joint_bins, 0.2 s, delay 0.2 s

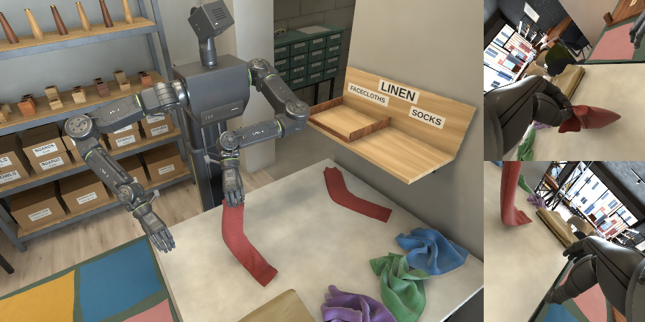R joints -51 82 16 112 31 -10 43, 433 -397 136, 25 7 -97, 93 25 26, 71, tips 12 -3 105, 18 81 105, 3 81 105, -10 81 103, -23 79 90. L joints 74 1 -89 94 31 -78 69, 486 -163 234, 15 0 -99, -88 45 -13, 0, tips 13 -36 102, 17 -48 104, 3 -47 104, -10 -45 102, -23 -45 92. Torso joints 782. Base. Camera 1139 -428 907, -73 35 -58, 48 87 -8

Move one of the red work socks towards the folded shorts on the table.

130 128 125 128 127 128 129 224 128 128 128 128 128 128 128 128 128 128 128 128 128 128 128 137 125 106 134 132 134 149 0 128 128 128 128 128 128 128 128 128 128 128 128 128 128 128 129 128 128 128
